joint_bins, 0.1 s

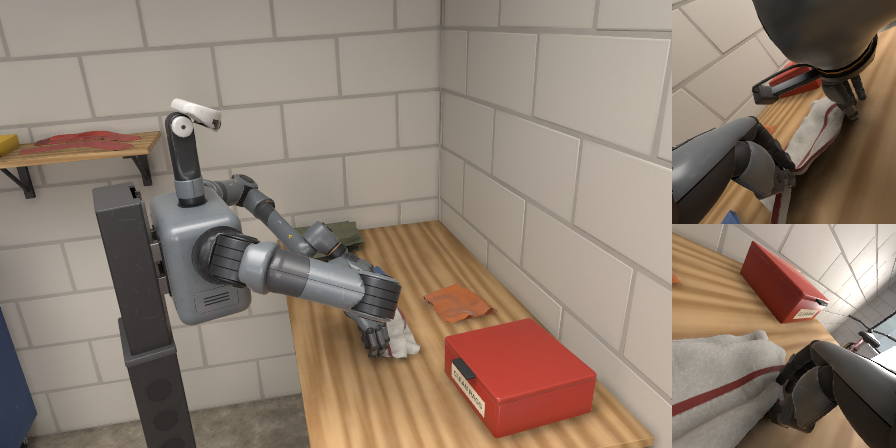R joints 62 49 -92 126 52 -112 169, 428 -155 18, 2 -4 -100, 26 -96 5, 26, tips 16 23 124, 25 67 125, 6 65 125, -14 66 121. L joints 56 63 -84 126 23 -35 56, 489 13 72, 11 -14 -98, -66 73 -18, 0, tips 16 -34 124, 24 -49 124, 6 -48 125, -13 -48 121. Torso joints 638. Base. Camera -120 -1192 844, 38 85 -37, 90 -43 -6

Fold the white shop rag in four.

128 129 128 128 127 129 127 41 128 128 128 128 127 128 128 127 128 128 127 128 128 128 128 128 128 128 128 0 128 128 128 128 128 128 128 128 128 128 128 128 128 128 128 128
